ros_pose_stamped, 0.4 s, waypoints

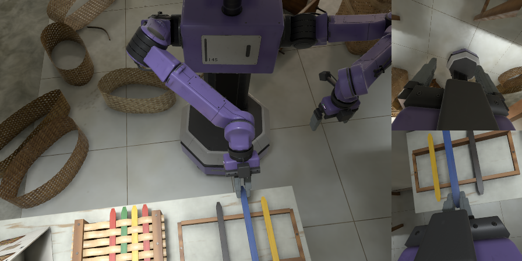R 619 43 877, 57 10 -82, 16 -99 0, 17. L 388 312 899, 0 0 -100, 30 -95 0, 94. Base. Camera 938 -30 1835, -47 -7 -88, -6 100 -5
right_pose: {position: {x: 0.6189, y: 0.0427, z: 0.8774}, orientation: {x: -0.950, y: -0.077, z: -0.302, w: 0.026}}
right_gripper: {position: 0.0169}
left_pose: {position: {x: 0.3876, y: 0.3118, z: 0.8989}, orientation: {x: 0.989, y: 0.150, z: -0.001, w: 0.001}}
left_gripper: {position: 0.0940}
base: {forward: 0.0000, left: 0.0000, turn_left: 0.000}

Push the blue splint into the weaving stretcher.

right_pose: {position: {x: 0.5649, y: -0.1210, z: 0.8860}, orientation: {x: -0.951, y: -0.077, z: -0.300, w: 0.025}}
right_gripper: {position: 0.0000}
left_pose: {position: {x: 0.3878, y: 0.3113, z: 0.8991}, orientation: {x: 0.989, y: 0.150, z: -0.001, w: 0.000}}
base: {forward: -0.0002, left: 0.0001, turn_left: 0.000}
